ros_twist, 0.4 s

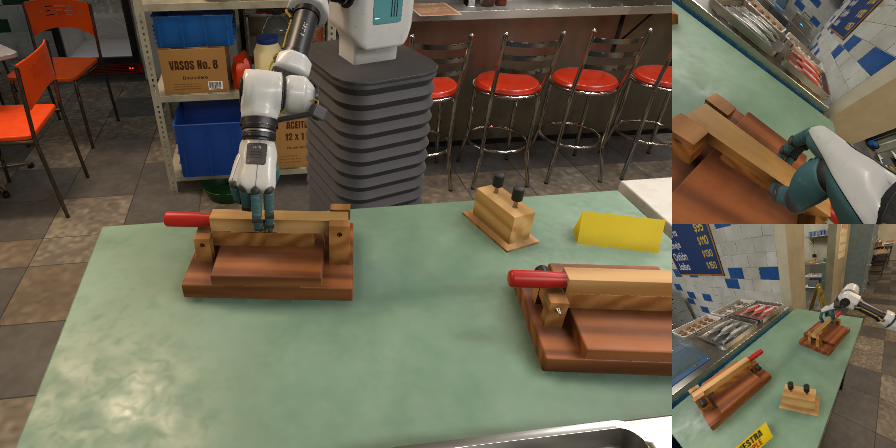R 607 -528 943, -1 -3 -100, 90 -44 1, 27, tips 15 24 124, 24 66 126, 7 66 126, -10 43 56, -22 42 51. Base. Camera 1381 -745 1479, -75 34 -57, 41 91 0

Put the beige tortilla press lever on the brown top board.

twist: {linear: {x: 0.000, y: 0.000, z: 0.000}, angular: {x: 0.00, y: 0.00, z: 0.00}}
gripper: {position: 0.045}
thumb: {thumb_x: -0.002, thumb_y: -0.019, thumb_z: 0.000}
index: {index_x: -0.002, index_y: 0.026, index_z: 0.000}
middle: {middle_x: 0.000, middle_y: 0.027, middle_z: 0.000}
ring: {ring_x: 0.000, ring_y: -0.003, ring_z: 0.011}
little: {little_x: -0.001, little_y: -0.001, little_z: 0.006}
cmd_vel: {linear: {x: 0.000, y: 0.000}, angular: {z: 0.000}}
